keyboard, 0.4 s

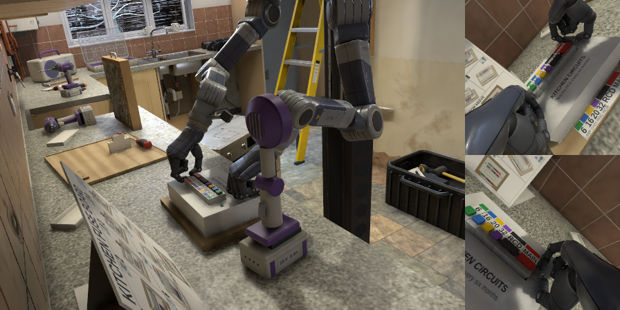R -161 428 923, 0 100 0, -79 0 -61, 3, tips 14 35 104, 23 60 107, 6 45 70, -10 41 62, -21 40 56. L -7 432 787, -1 100 0, 99 1 16, 0, tips 18 -40 104, 19 -53 104, 7 -44 70, -10 -41 62, -21 -40 56. Base. Camera 1402, -4 37 93, 99 10 0

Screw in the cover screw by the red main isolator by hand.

R> x3 thumb 3 8 -2 index -3 -8 -3
